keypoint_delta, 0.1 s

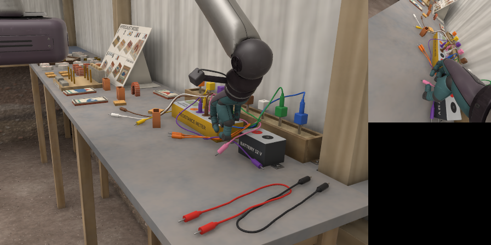R 88 293 800, -1 100 5, -22 -5 97, 14, tips 17 26 107, 17 67 108, 6 44 74, -10 40 66, -21 39 59. Base. Camera 352, 0 31 95, 100 -1 0

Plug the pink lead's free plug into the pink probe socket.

R483503497529498507533496517t500499499i500497499m500500499r500500500l500500500 B500500500
